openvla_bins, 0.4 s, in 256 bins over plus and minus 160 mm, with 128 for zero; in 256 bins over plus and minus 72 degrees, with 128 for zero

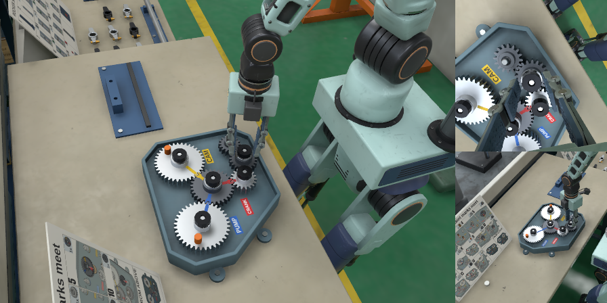R 38 -12 983, -7 65 76, 100 7 3, 41. Base. Camera 828, 7 -65 -75

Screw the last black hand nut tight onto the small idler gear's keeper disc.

128 128 128 134 75 66 76 128 128 128
